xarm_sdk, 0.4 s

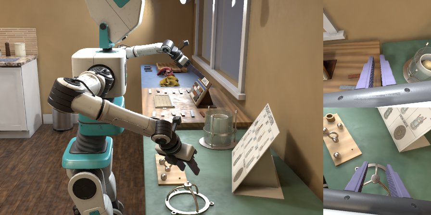R 376 -378 134, 43 52 -74, 77 -64 1, 48. L 561 421 321, 76 6 -65, 7 -100 -1, 16. Base. Camera 182 -1510 682, 8 96 -27, 100 -8 1
right.set_servo_cartesian([375.6, -378.3, 133.5, 179.6, -42.4, 50.7])
right.set_gripper_position(316)
left.set_servo_cartesian([561.5, 420.7, 321.1, -179.3, -49.7, 3.4])
left.set_gripper_position(105)
base.move(0.0, 0.0, 0.0)

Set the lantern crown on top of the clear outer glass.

right.set_servo_cartesian([375.6, -380.4, 118.0, 179.4, -42.2, 50.8])
left.set_servo_cartesian([561.7, 420.7, 321.1, -179.3, -49.7, 3.4])
base.move(-0.1, 0.0, 0.0)
